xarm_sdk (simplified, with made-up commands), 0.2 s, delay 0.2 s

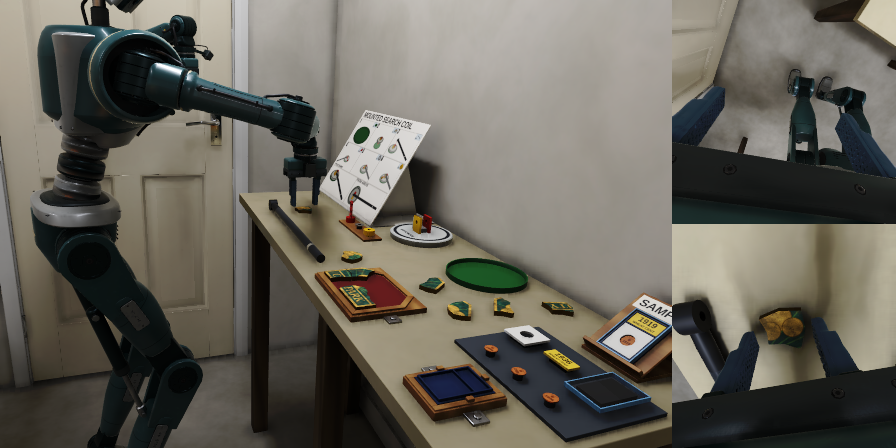R 504 -123 31, 1 0 -100, 98 -20 1, 53. L 316 281 277, 1 1 -100, 0 -100 -1, 110. Base. Camera -241 -1322 392, 56 78 -29, 82 -57 5
right.set_servo_cartesian([503.6, -123.3, 30.6, 179.5, -0.3, 78.7])
right.set_gripper_position(413)
left.set_servo_cartesian([316.5, 280.8, 276.9, -179.7, -0.7, 0.0])
left.set_gripper_position(850)
base.move(0.0, 0.0, 0.0)

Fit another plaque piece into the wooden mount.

right.set_servo_cartesian([503.2, -124.0, 17.9, 179.5, -0.3, 78.8])
